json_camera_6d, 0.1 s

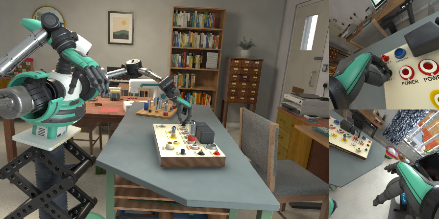R -239 -55 763, -4 97 24, 99 8 -13, 96, tips 15 -12 123, 21 106 124, 4 106 125, -13 107 122, -28 104 102. L 99 61 1270, -6 97 24, -94 3 -35, 9, tips 19 -34 124, 24 -59 125, 5 -57 124, -10 -43 56, -22 -42 51. Base. Camera 433, 5 -97 -24
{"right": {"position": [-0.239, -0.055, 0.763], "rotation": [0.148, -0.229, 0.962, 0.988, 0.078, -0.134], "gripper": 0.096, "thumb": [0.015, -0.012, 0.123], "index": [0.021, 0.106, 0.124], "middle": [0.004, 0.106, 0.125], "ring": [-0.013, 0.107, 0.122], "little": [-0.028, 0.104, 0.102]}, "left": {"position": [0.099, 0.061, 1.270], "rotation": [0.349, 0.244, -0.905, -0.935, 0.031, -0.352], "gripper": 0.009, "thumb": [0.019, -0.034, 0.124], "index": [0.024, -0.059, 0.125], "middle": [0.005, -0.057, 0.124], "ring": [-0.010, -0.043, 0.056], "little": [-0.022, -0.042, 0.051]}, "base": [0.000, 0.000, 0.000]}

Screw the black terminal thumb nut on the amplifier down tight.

{"right": {"position": [-0.239, -0.055, 0.763], "rotation": [0.148, -0.229, 0.962, 0.988, 0.078, -0.134], "gripper": 0.096, "thumb": [0.015, -0.012, 0.123], "index": [0.021, 0.106, 0.124], "middle": [0.004, 0.106, 0.125], "ring": [-0.013, 0.107, 0.122], "little": [-0.028, 0.104, 0.102]}, "left": {"position": [0.099, 0.061, 1.270], "rotation": [0.351, 0.242, -0.904, -0.934, 0.029, -0.355], "gripper": 0.012, "thumb": [0.019, -0.032, 0.124], "index": [0.024, -0.060, 0.125], "middle": [0.005, -0.059, 0.124], "ring": [-0.011, -0.043, 0.055], "little": [-0.021, -0.041, 0.051]}, "base": [0.000, 0.000, 0.000]}
